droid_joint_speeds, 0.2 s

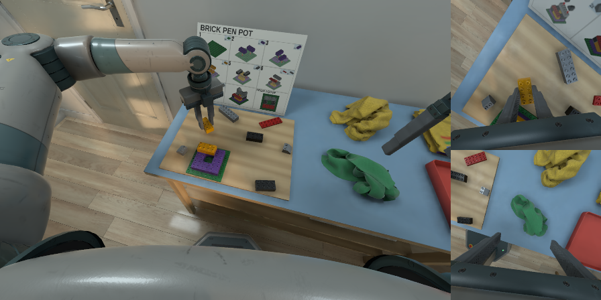R joints 99 82 -74 134 109 -107 55, 369 -419 236, 0 0 -100, 0 -100 0, 128. L joints 88 31 -94 107 86 -85 -69, 568 109 63, 0 0 -100, 56 -83 0, 30. Torso joints 611. Camera 125 3 563, 55 4 -84, 7 -100 0

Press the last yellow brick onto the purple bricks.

[0.01, -0.01, 0.00, -0.01, 0.01, -0.01, 0.00, 0.00, 0.14, 0.03, 0.11, 0.61, 0.14, -0.13, 1.42, 1.00, -0.004]
